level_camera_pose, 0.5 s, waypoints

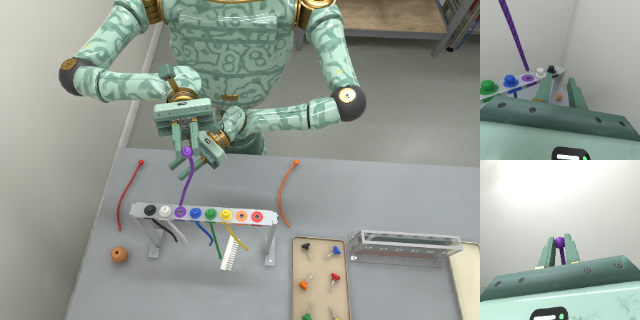R -96 479 307, 17 -26 -95, -98 0 -17, 18. L -165 738 405, -75 14 -65, -66 1 76, 30. Base. Camera 1109, 0 86 51, 100 0 0
R476620327517474405402500483018 L459684351425514435434501576030 B500500500

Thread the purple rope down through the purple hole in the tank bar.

R476621326517474405402500482000
